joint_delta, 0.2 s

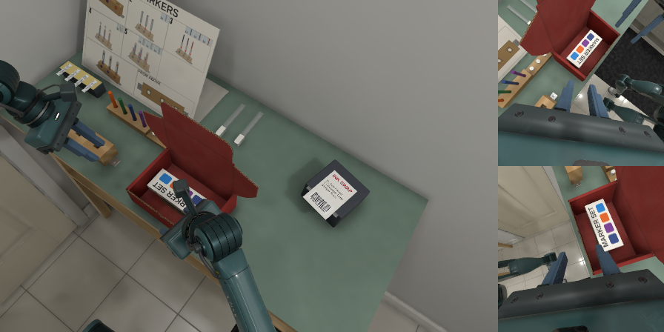R joints 69 21 -53 95 -98 86 -17, 484 20 144, 7 58 -81, 99 -14 -2, 54. L joints 76 58 -49 98 -79 90 -23, 495 242 205, 23 -49 -84, -90 -44 1, 27. Torso joints 342. Base. Camera 336 -211 869, 42 23 -88, 57 -82 6

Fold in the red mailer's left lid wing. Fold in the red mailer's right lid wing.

R541514509404550558395491 L554409472317484584360500 B500500500
